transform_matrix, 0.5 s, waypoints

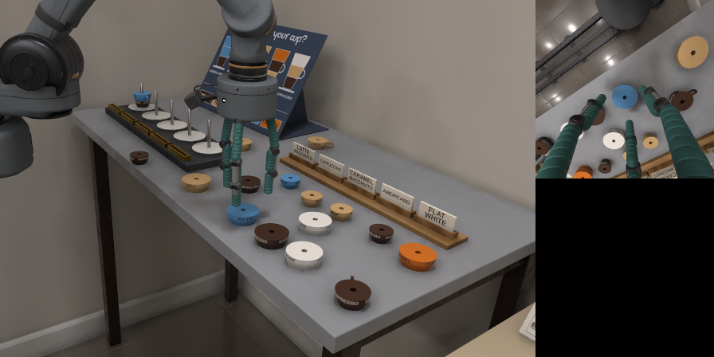R 452 -290 63, 0 0 -100, -17 99 0, 73. Base. Camera -18 -987 444, 55 74 -39, 81 -58 5
matrix: -0.986 -0.168 0.004 0.452 -0.168 0.986 0.000 -0.290 -0.004 -0.001 -1.000 0.063; gripper: 0.073
base: 0.000 0.000 0.000

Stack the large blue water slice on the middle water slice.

matrix: -0.985 -0.174 0.008 0.452 -0.174 0.985 0.001 -0.290 -0.008 0.000 -1.000 0.018; gripper: 0.033
